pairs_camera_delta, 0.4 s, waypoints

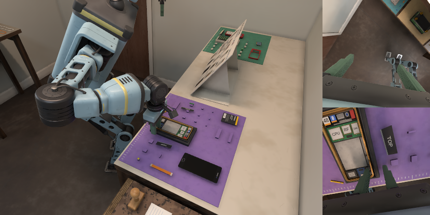R -21 84 877, 0 73 68, -44 61 -66, 32. L 5 -630 1393, 0 74 68, 1 68 -74, 110. Base. Camera 689, 0 -74 -68

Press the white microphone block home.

R: position x=-2 y=+4 z=+4 rotation rx=-0.2 ry=+5.0 rz=+4.2 grip=+1 | L: position x=+0 y=+0 z=+0 | base forward=+0 left=+0 turn_left=+0.0
